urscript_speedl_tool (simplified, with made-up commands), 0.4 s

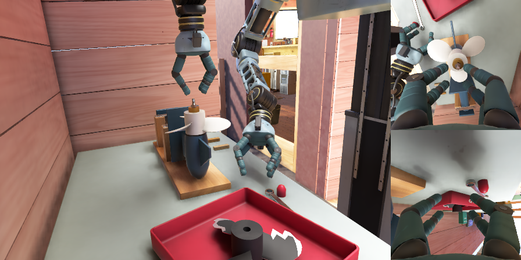R 133 294 615, -23 64 -73, 95 0 -30, 50, tips 19 -33 131, 19 33 131, -19 33 131, -19 -33 131. L -8 89 670, -2 100 3, -99 -1 -13, 25, tips 19 21 131, 19 -21 131, -19 -20 131, -19 21 131. Base. Camera 355, -2 29 96, 100 7 0

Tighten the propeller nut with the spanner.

right: speedl(in_tool([0.011, 0.000, 0.054, 0.00, 0.00, 0.00]), a=5)
right: rq_move(140)
right: set_thumb([0.000, 0.000, 0.000])
right: set_index([0.000, 0.000, 0.000])
right: set_middle([0.000, 0.000, 0.000])
right: set_ring([0.000, 0.000, 0.000])
left: speedl(in_tool([0.187, -0.063, -0.004, -0.23, -0.49, -0.39]), a=5)
left: rq_move(178)
left: set_thumb([0.001, 0.010, -0.001])
left: set_index([0.000, -0.011, 0.002])
left: set_middle([0.000, -0.012, 0.000])
left: set_ring([0.000, 0.012, 0.002])
set_base([0.000, 0.000, 0.000])
